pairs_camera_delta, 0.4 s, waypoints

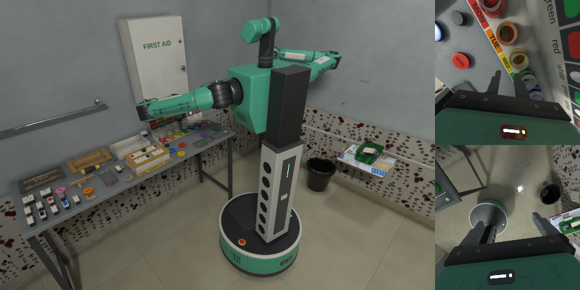R 384 -440 1691, 3 85 53, 87 -28 40, 110. L -263 -128 1686, 4 85 53, -8 -52 85, 30. Base. Camera 1605, -3 -85 -53

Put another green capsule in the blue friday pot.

R: position x=+0 y=+0 z=+0 | L: position x=+92 y=+27 z=-52 rotation rx=+1.0 ry=+24.4 rz=+15.1 grip=+6 | base forward=+0 left=+0 turn_left=+0.0
